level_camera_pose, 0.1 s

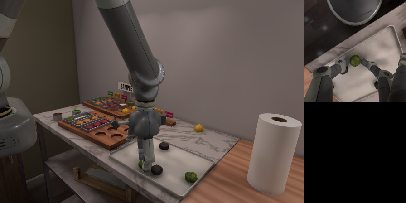R -16 360 554, -1 100 3, -26 -3 96, 32, tips 0 -28 176, 30 124 158, 0 27 178, -30 124 158. Base. Camera 392, 1 28 96, 100 -3 0
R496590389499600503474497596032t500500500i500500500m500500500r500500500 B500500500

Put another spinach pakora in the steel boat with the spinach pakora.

R496590389499600503474497596015t500507497i500493506m500489496r500493506
